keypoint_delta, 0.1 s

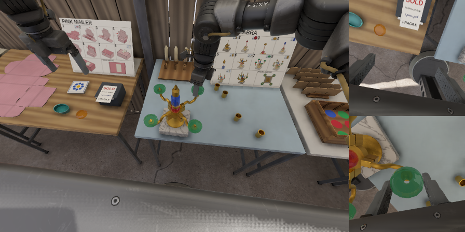R 104 454 436, 0 100 0, 42 0 91, 55. L -366 320 402, 0 100 0, 99 0 -12, 110. Base. Camera 634, 0 84 54, 100 0 0

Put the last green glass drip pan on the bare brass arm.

R500511500504500509496500491 L501500500 B500500500
